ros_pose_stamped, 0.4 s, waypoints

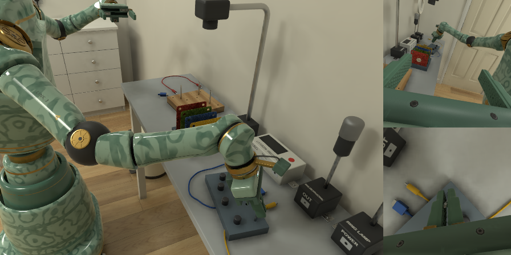R 578 -651 63, 34 -29 -90, -64 -77 0, 5. L 428 206 328, 7 -100 -7, -100 -7 7, 110. Base. Camera 258 -960 558, 33 76 -55, 92 -38 4
right_pose: {position: {x: 0.5782, y: -0.6512, z: 0.0628}, orientation: {x: 0.916, y: -0.330, z: 0.213, w: 0.079}}
right_gripper: {position: 0.0047}
left_pose: {position: {x: 0.4285, y: 0.2063, z: 0.3285}, orientation: {x: 0.551, y: -0.481, z: 0.483, w: 0.482}}
left_gripper: {position: 0.1100}
base: {forward: 0.0000, left: 0.0000, turn_left: 0.000}

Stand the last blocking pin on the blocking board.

right_pose: {position: {x: 0.5792, y: -0.6489, z: 0.0940}, orientation: {x: 0.917, y: -0.326, z: 0.216, w: 0.081}}
right_gripper: {position: 0.0000}
left_pose: {position: {x: 0.4285, y: 0.2064, z: 0.3285}, orientation: {x: 0.551, y: -0.481, z: 0.483, w: 0.481}}
base: {forward: 0.0000, left: 0.0001, turn_left: 0.000}
